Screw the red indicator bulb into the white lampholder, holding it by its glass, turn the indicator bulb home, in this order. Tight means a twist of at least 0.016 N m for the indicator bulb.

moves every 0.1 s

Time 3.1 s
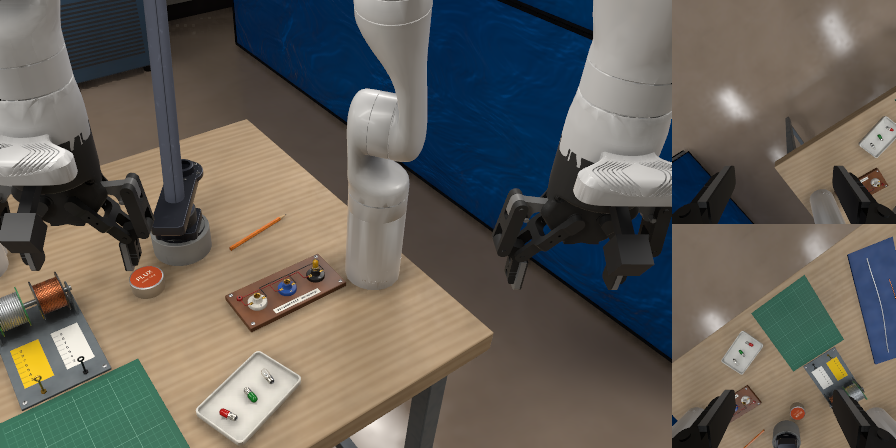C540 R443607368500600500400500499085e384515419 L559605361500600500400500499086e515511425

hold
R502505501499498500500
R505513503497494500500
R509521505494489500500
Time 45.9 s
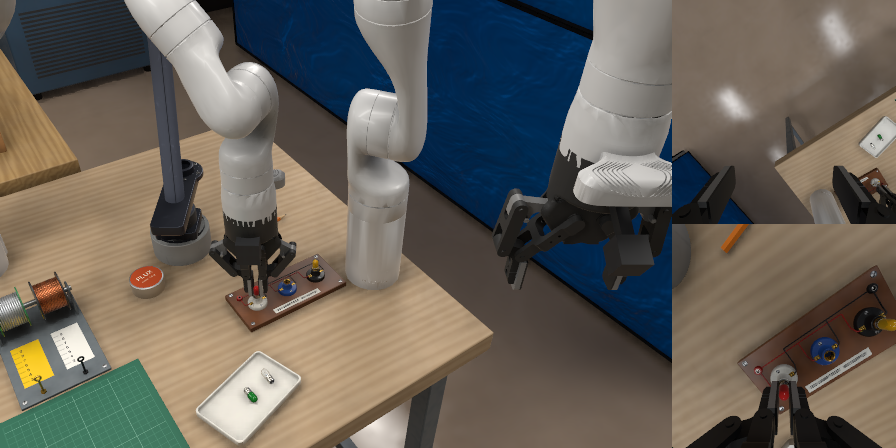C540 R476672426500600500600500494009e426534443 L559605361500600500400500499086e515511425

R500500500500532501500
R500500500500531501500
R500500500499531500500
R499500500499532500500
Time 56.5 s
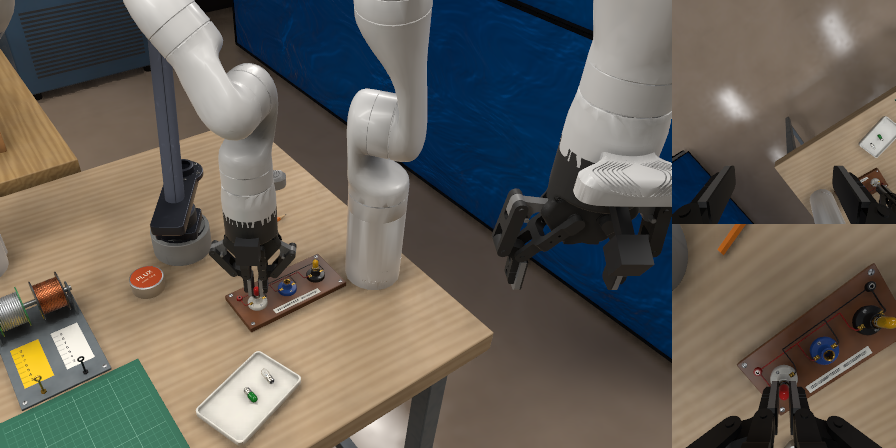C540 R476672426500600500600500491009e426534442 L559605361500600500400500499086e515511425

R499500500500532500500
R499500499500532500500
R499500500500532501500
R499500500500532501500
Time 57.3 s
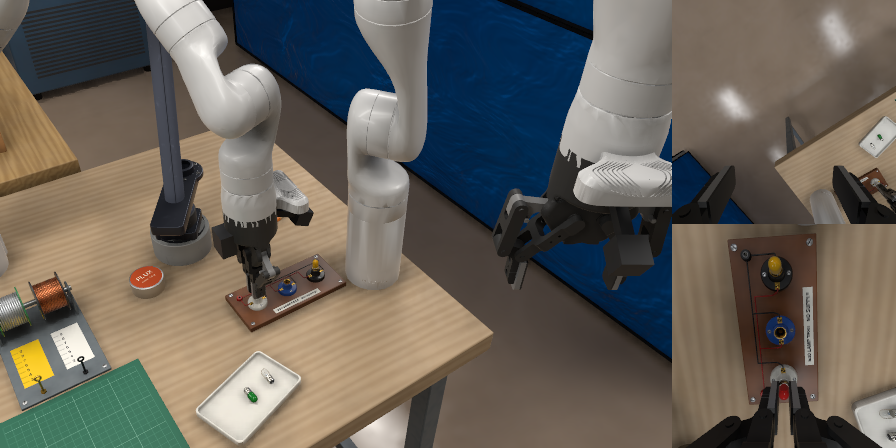C540 R475673426500600500547500412009e428536454 L559605361500600500400500499086e515511425

R500501500500531501500
R500501500500531501500
R500501500500531500500
R500501500500531500500
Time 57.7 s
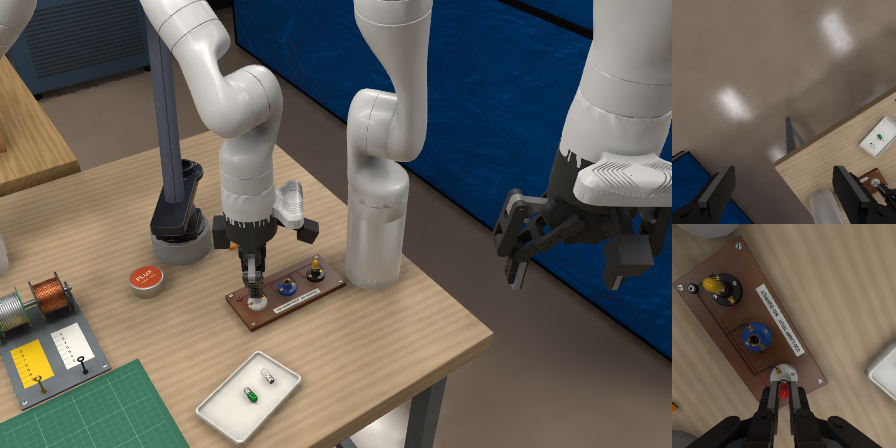C540 R475673426500600500501500400010e430538460 L559605361500600500400500499086e515511425

R500501500500531500504
R500501500500531500500e504508516
R500501500500530500510e505511520
R500501500500522500500e504509516
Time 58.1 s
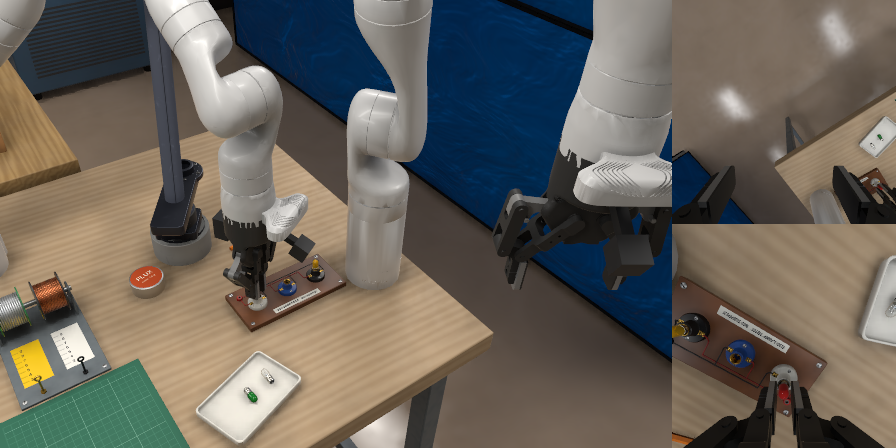C540 R475673426500600500455500411019e432542467 L559605361500600500400500499086e515511425

Re502504506
R500500499500502500500
hold
hold
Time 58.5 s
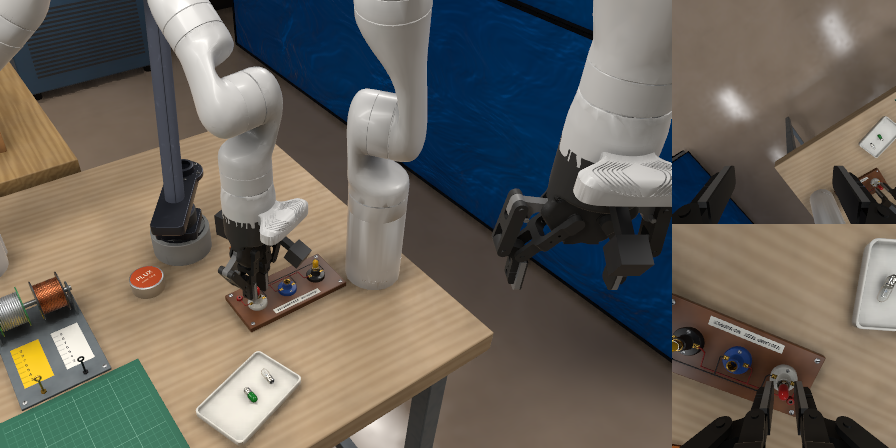C540 R475673426500600500447500415020e432543468 L559605361500600500400500499086e515511425

R500498500
R500492500
R501484500500499500540
R501476500500499500540
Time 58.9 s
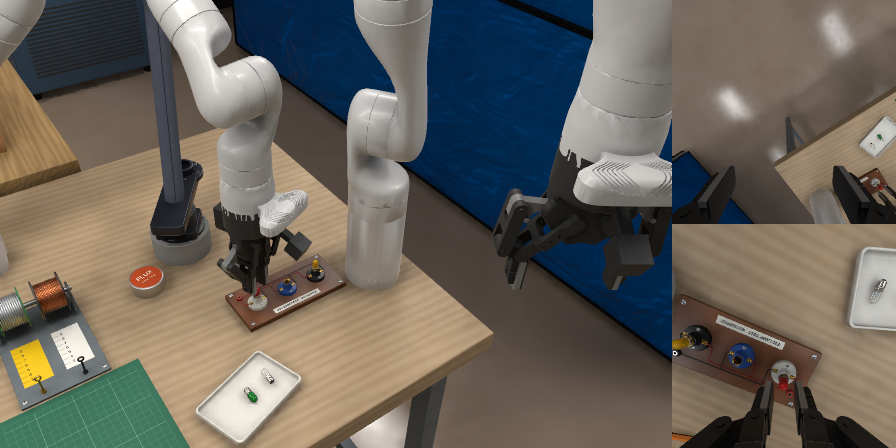C540 R475668426500600500448500414020e430541469 L559605361500600500400500499086e515511425

R500469500499500500540e488492511
R500467500499501500540e488493512
R501469501500500501540e488491505
R500474499500500501524e491492501
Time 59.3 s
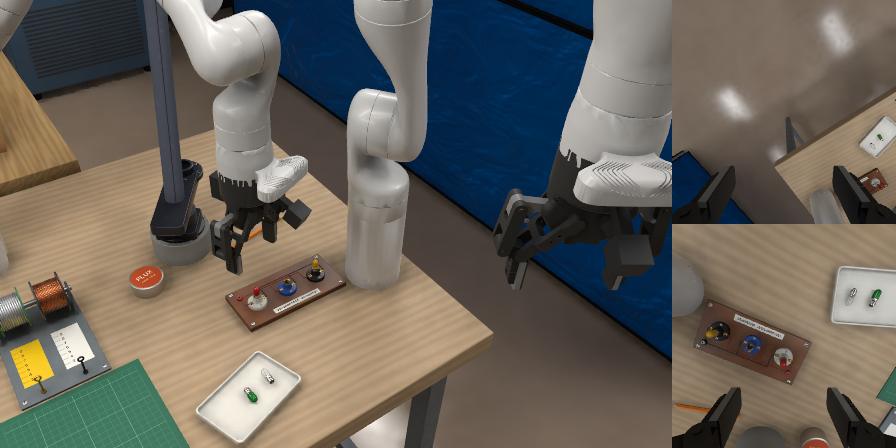C540 R476654426500600500448500415084e424537472 L559605361500600500400500499086e515511425

R500479500e494496505
R500485500e497500507
R501490501e499502506
R500495500e501502504
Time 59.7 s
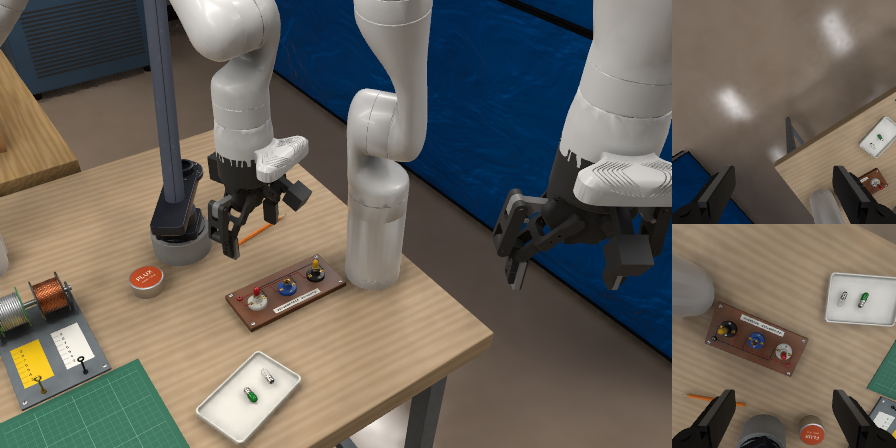C540 R476648426500600500448500415085e422536474 L559605361500600500400500499086e515511425

hold
hold
hold
hold
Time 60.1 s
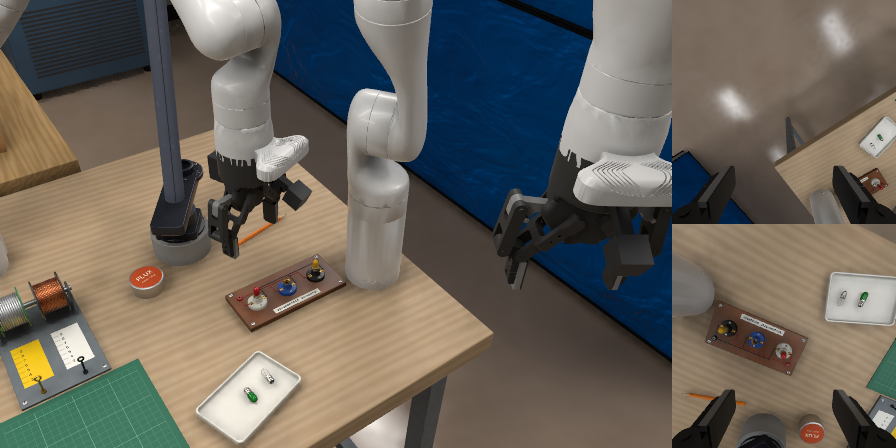C540 R475648426499600500448500415085e422536474 L559605361500600500400500499086e515511425

hold
hold
hold
hold
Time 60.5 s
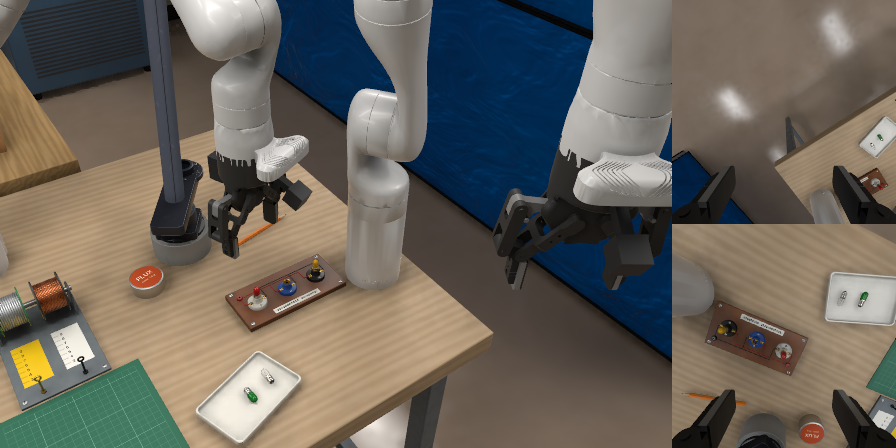C540 R475648426499600500448499415085e423536474 L559605361500600500400500499086e515511425

done
